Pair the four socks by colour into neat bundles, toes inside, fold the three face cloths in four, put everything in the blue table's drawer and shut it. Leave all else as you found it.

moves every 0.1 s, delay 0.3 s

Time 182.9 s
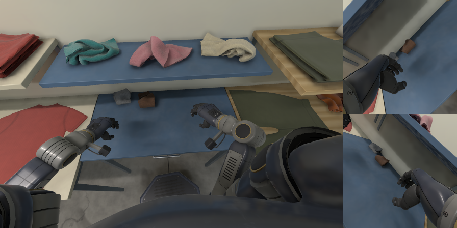C558 R531627320484595527450469581042t515518624i521575625m504575625r487576622l472577609e529625227 L436635309503598517481518403028t515475624i521431626m504432626r488431622l472429609e385591209 E490558

R501488499e498488502 L501488499e500487500
R501481499e501483502 L501480499e500481500
R501475499e504483504 L501475499e499478501
R501476499e504483504 L501475499e499479501
R501480500e501482502 L501479499e500481500
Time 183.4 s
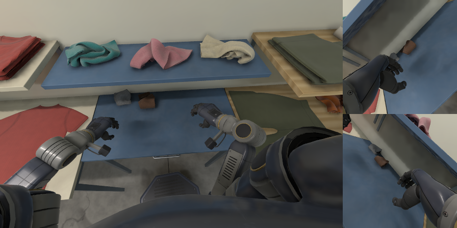C558 R531627320484595526450469581042t515518624i521575625m504575625r487576622l472577609e529626228 L436634308503598517481518403028t515475624i521431626m504432626r488431622l472429609e385591209 E490558

R501482499e500481500 L501482499e501482500
R501482499e500481499 L501482499e500482500
R501482499e500481500 L501482499e500482500
R501482499e500481500 L501482500e500482500
R501486499e497479497 L501485500e502483499
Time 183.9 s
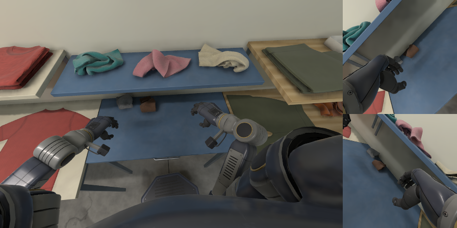C558 R531625320484595526450469581042t515518624i521575625m504575625r487576622l472577609e530627229 L436633308503598517481518403028t515475624i521431626m504432626r488431622l472429609e384591210 E490558

R501493499e495483496 Le502489498
Re497493498
hold
hold
hold
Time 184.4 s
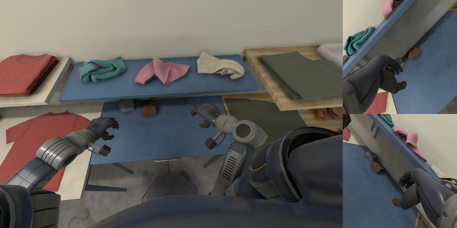C558 R531627320484595526450469581042t515518624i521575625m504575625r487576622l472577609e528626228 L436635309503598517481518403028t515475624i521431626m504432626r488431622l472429609e385591210 E490558

R498495499501498501500
R495489499501495502500
R491480499502491502500
R487472499503487502500 L501499499
R486465499503484503500
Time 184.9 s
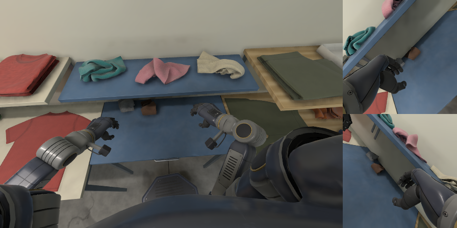C558 R530625320482595527449468580042t515518624i521575625m504575625r487576622l472577609e529626228 L436635309503598517481518403028t515475624i521431626m504432626r488431622l472429609e385591210 E490558

R486462499502483503500
R489463500501483501500
R492465502500483500500
R494465510499483499500
R494465519498483498500
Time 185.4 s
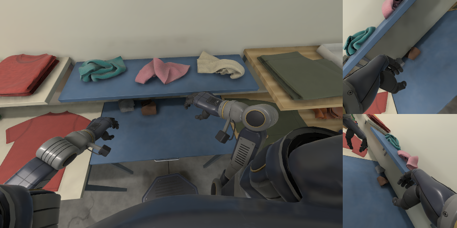C558 R522608320472593525431463562042t515518624i521575625m504575625r487576622l472577609e549634248 L436635308503598517481518403028t515475624i521431626m504432626r488431622l472429609e385591209 E490558

R495467525498484498500
R495470527499485497500
R496477522499489497500
R498485514499493498500
R500492506500497499500e506488509
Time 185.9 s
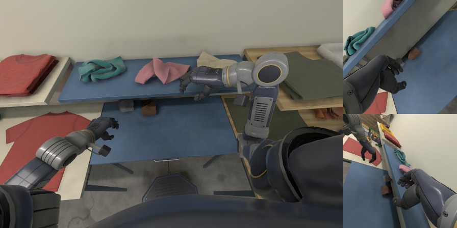C558 R518591327470594513414467540042t515518624i521575625m504575625r487576622l472577609e577621287 L436635308503598517481518403028t515475624i521431626m504432626r488431622l472429609e385591209 E490558

hold
hold
hold
R501499504500498499500
R502499511500495498500
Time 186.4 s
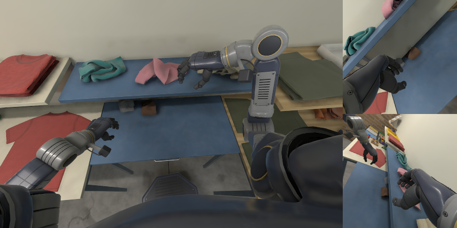C558 R517585334472596508409471529042t515518624i521575625m504575625r487576622l472577609e581610299 L436635308503598518481518403028t515475624i521431626m504432626r488431622l472429609e385591209 E490558

R503498520500492497500e510482513
R504497529500488496500e512473518
R506497536499486494500
R505498539500486494500e501463526
R502499540500487494500e501461524
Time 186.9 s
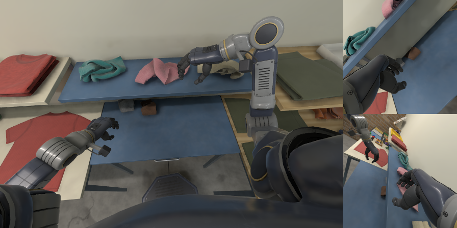C558 R518584341475597505405475520042t515518624i521575625m504575625r487576622l472577609e583606302 L436635308503598517481518403028t515475624i521431626m504432626r488431622l472429609e385591209 E490558

R501500539501488494500e493463523
R501505537501490494500
R500512535501491494500
R499517531501493495500
R499519525501495496500
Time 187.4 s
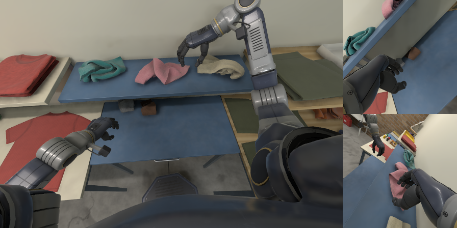C558 R520584363486599499401486495042t515518624i521575625m504575625r487576622l472577609e583586315 L436635308503598517481518403028t515475624i521431626m504432626r488431622l472429609e385591208 E490558

R500515517501497497500
R500509509501498498500
R501504503
hold
hold
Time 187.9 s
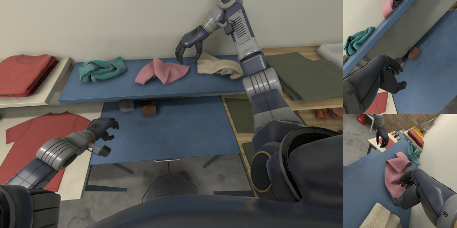C558 R520593377494600498401494485042t515518624i521575625m504575625r487576622l472577609e574577322 L436635308503598517481518403028t515475624i521431626m504432626r488431622l472429609e385591208 E490558

hold
R500502499
R500505499501499500500
R501508499501497500500
R501510500500496500500
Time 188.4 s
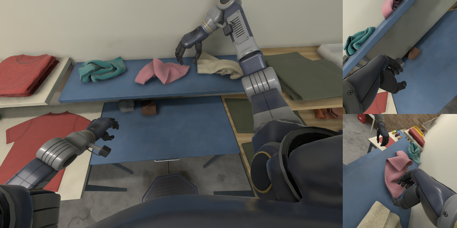C558 R520594378494600499401494484042t515518624i521575625m504575625r487576622l472577609e573577322 L436635308503598517481518403028t515475624i521431626m504432626r488431622l472429609e385591208 E490558

R501511500500496500500
R501511499500496500500
R501509499
R501506499500499500500
hold
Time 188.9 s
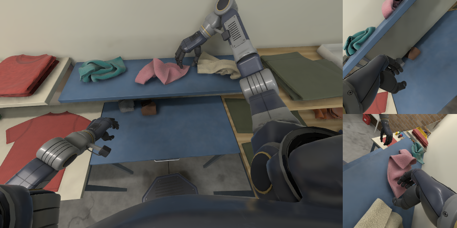C558 R520599378495600499403495478042t515518624i521575625m504575625r487576622l472577609e572578322 L436635308503598517481518403028t515475624i521431626m504432626r488431622l472429609e385591208 E490558

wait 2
R500501499
hold
R501502499
R501502499500499500500
hold
R500502499500500500500m500500501
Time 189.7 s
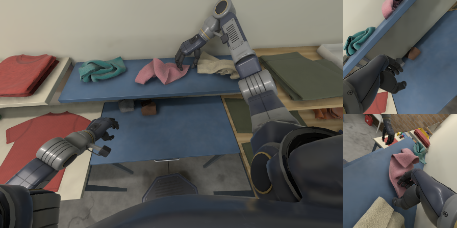C558 R520601378495600499403495477042t515518624i521575625m504575625r487576622l472577609e572579322 L436635308503598517481518403028t515475624i521431626m504432626r488431622l472429609e385591208 E490558

hold
R501503499
hold
Rt500500501m500501500
Ri500499501
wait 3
Rt500505500i500493500m500496500r500496500l500496500
R500503499t500506500i500492500m500495500r500495500
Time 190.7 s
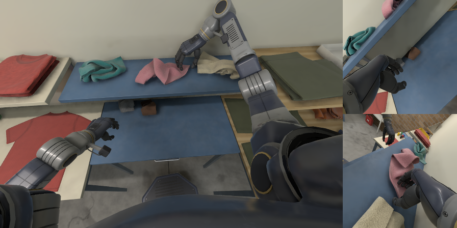C558 R520601379495600500403495476041t515518625i521575626m504575625r487576622l472577609e572579323 L436635308503598517481518403028t515475624i521431626m504432626r488431622l472429609e385591209 E490558

Ri500492499m500495500r500495500l500496500
R500502499t500507499i500491499m500495500r500495500l500495500
Rt500507499i500492499m500495500r500495500l500495500
Rt500507500m500495500r500495500l500495500
Ri500494500m500495500r500495500l500495500
Rt500504500i500495500m500495500r500495500l500495500
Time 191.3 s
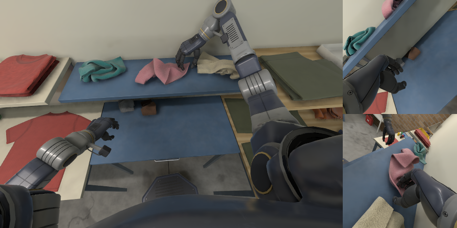C558 R520601378495600499403495476031t515522625i521566626m504570625r487570622l472572609e571579323 L436635308503598517481518403028t515475624i521431626m504432626r488431622l472429609e385591209 E490558

Rt500506500i500495500m500495500r500495500l500495500
Rt500507500i500494500m500495500r500495500l500494500
Rt500506500i500494500m500495500r500495500l500494500
Rt500506499i500493499m500495500r500495500l500494500
R502503499t500506500i500492499m500495500r500495500l501494500
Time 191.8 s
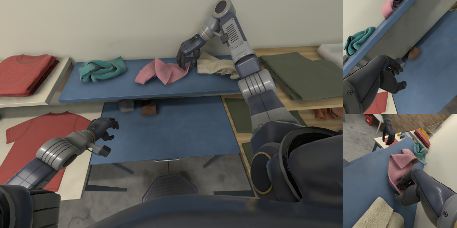C558 R520601378495600499403495476015t515530625i521558626m504562625r487562622l472564609e572579322 L436635308503598517481518403028t515475624i521431626m504432626r488431622l472429609e385591209 E490558

R502504499t500506500i500493499m500495500r500495500l501494500
Ri500498500m500495500r500495500l500494500
Rm500495500r500495500l500494500
R502503499t500503499m500494500r500495500
Rm500494499r500495500
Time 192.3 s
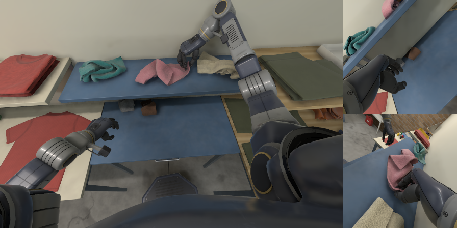C558 R520601378494600499403494476002t515537625i522552626m504555626r487555622l473555610e572579322 L436635308503598517481518403028t515475624i521431626m504432626r488431622l472429609e385591209 E490558

Rt501519494i499489496m500496498
Rt503534485i498481492m501493495
Rt505544476i497475488m501490493
hold
R501503499
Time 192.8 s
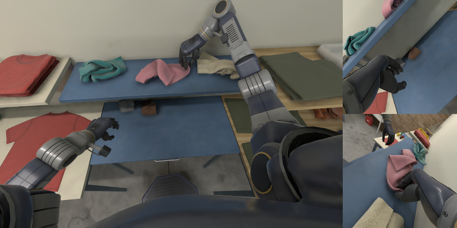C558 R520601378494600499403494476000t515536626i521552626m504551626r487548622l472549610e572579323 L436635308503598517481518403028t515475624i521431626m504432626r488431622l472429609e385591209 E490558

R500504499
hold
R500503499
hold
R499503498
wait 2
R499503499
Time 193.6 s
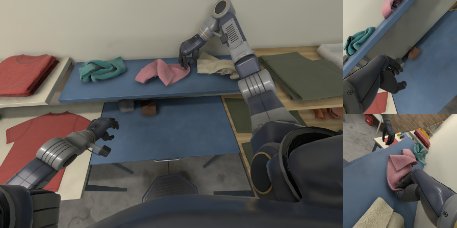C558 R520601378494600499403494476000t515539625i521552626m503551625r487547622l472549610e571579322 L436635308503598517481518403028t515475624i521431626m504432626r488431622l472429609e385591209 E490558

Rm502490495
R499503498
hold
hold
hold
hold
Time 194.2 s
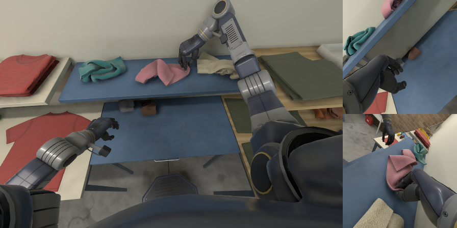C558 R519601378495600499403495476000t515539625i521551626m505550625r487547622l472549610e571579322 L436635308503598517481518403028t515475624i521431626m504432626r488431622l472429609e385591209 E490558

hold
R499499499
R499494498
R499485497499501502500
R499476496499502503500
R498471493499503504500
R497469491499505505500
R496469486498508506500
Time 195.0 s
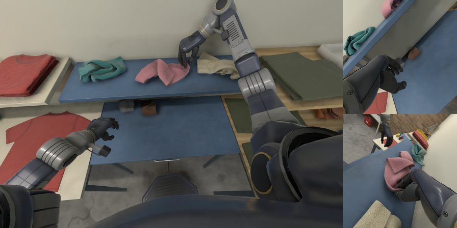C558 R519597377493600498403493477000t515539625i521552626m505550625r487547622l472549610e571578322 L436635308503598517481518403028t515475624i521431626m504432626r488431622l472429609e385591208 E490558

R495470482498510507500
R495472478499512508500e514512492
R495473475500513509500
R495476474500513509500
R495479475500514509500
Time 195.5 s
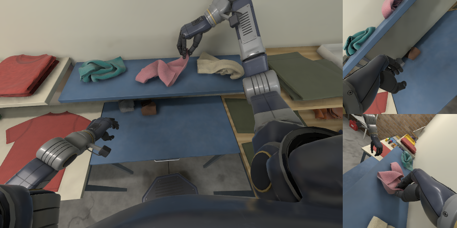C558 R515580371482598498402482491000t515539625i521552626m505550625r487547622l472549610e574578321 L436635308503598517481518403028t515475624i521431626m504432626r488431622l472429609e385591208 E490558

R495483476500514509500
R495485476501513509500
R495487476502512509500
R496489476502512509500
R497491477502512508500
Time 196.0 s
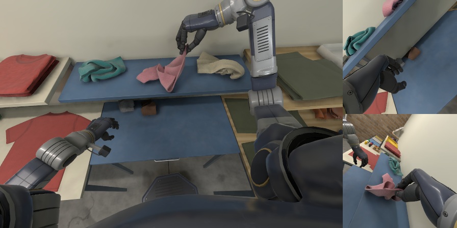C558 R512568358466594506408465516000t515539625i521552626m505550625r487547622l472549610e581588315 L436635308503598517481518403028t515475624i521431626m504432626r488431622l472429609e385591209 E490558

R497494480502510507500t506541477e505513488
R498496486501507505500
R499498491501504503500
hold
hold
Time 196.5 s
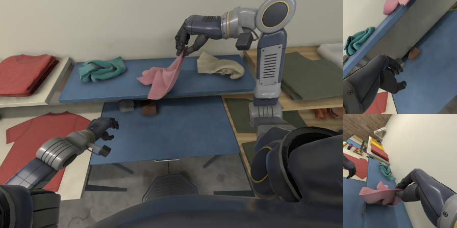C558 R509563347455587518419452534000t515539625i521552626m506551625r487547622l472549610e583598308 L436635308503598517481518403028t515475624i521431626m504432626r488431622l472429609e385591209 E490558

hold
hold
hold
B497506498
B492516496
B486527493
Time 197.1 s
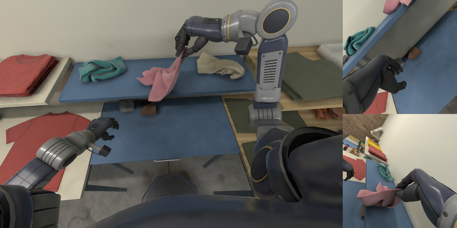C558 R509563346454587520421450535000t515539625i521552626m506551625r487547622l472549610e584599307 L436635308503598517481518403028t515475624i521431626m504432626r488431622l472429609e385591209 E490558

B481536491
B477545489
B474551487
R499500499 B472554486
R501500500500501500500 B471555486
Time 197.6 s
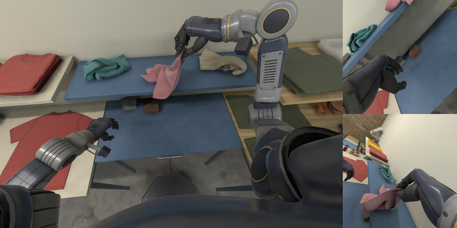C559 R508563345454586519421450535000t515539625i521552626m506551625r487547622l472549610e580599304 L435635307502598517481517403028t515475624i521431626m504432626r488431622l472429609e381590205 E490558

B472555486
B474552487
B476546488
B480538490
B485529492
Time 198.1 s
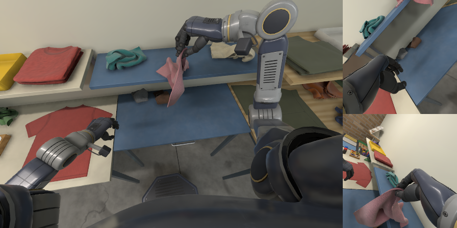C558 R509563346454587520421450535000t515539625i521551626m506551625r487547622l472549610e584599307 L436635308503598517481518403028t515475624i521431626m504432626r488431622l472429609e385591209 E490558

B490519495
R505501502 B496508498
hold
hold
hold
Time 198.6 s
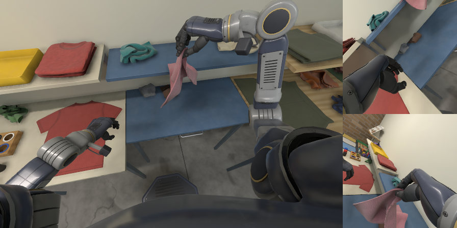C558 R509563346455587521421450535000t515539625i521551626m506551625r487547622l472549610e585599307 L437635309503598518481518404028t515475624i521431626m504432626r488431622l472429609e386591210 E490558

hold
hold
hold
hold
hold
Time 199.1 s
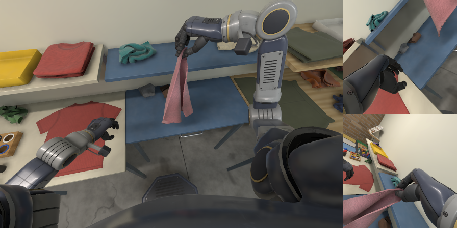C559 R509563346454587520421450535000t515539625i521551626m506551625r487547622l472549610e583599306 L436635308503598517481517403028t515475624i521431626m504432626r488431622l472429609e384591208 E490558

hold
hold
hold
E508492
E525475
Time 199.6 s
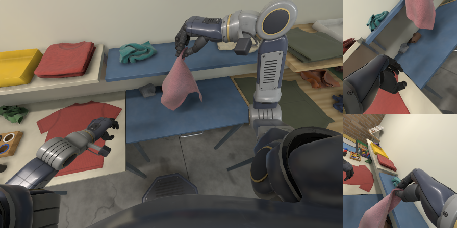C558 R509563346454587520421450535000t515539625i521551626m506551625r487547622l472549610e584599307 L436635308503598517481518403028t515475624i521431626m504432626r488431622l472429609e385591209 E490558

E540460
E539460
hold
hold
hold
